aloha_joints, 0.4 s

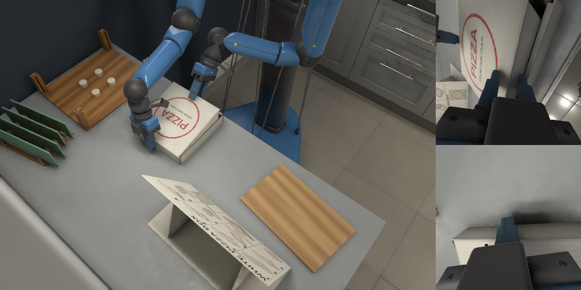R joints -13 32 58 12 -78 11, 641 -41 43, 15 25 -96, 3 -97 -24, 0. L joints -57 -5 108 -34 -82 -33, 399 -47 83, 64 3 -77, -77 -3 -64, 31. Torso joints 738. Base. Camera 1037 616 1109, -42 -37 -83, -65 76 -1
[-0.991, -0.088, 1.894, -0.590, -1.433, -0.572, 0.33, -0.224, 0.559, 1.011, 0.211, -1.366, 0.188, 0.00, 0.738, 0.000, 0.000, 0.000]

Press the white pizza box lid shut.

[-0.988, -0.090, 1.882, -0.591, -1.422, -0.566, 0.32, -0.224, 0.558, 1.011, 0.211, -1.368, 0.188, 0.00, 0.738, 0.000, 0.000, 0.000]
